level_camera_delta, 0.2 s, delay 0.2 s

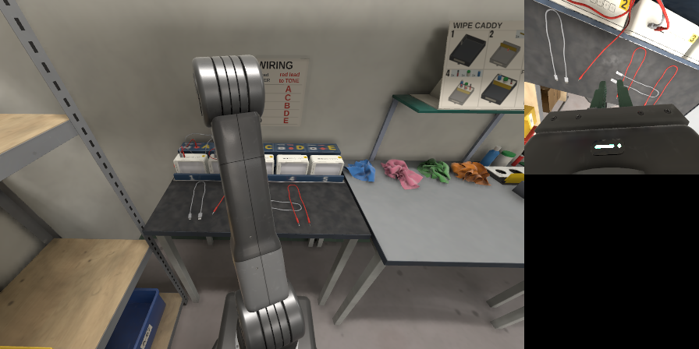R -102 421 665, 3 100 -6, 92 0 40, 19. Base. Head 3 38. Camera 623, 0 62 79, 100 0 0

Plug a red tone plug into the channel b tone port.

R469514476476523492500 B500500500
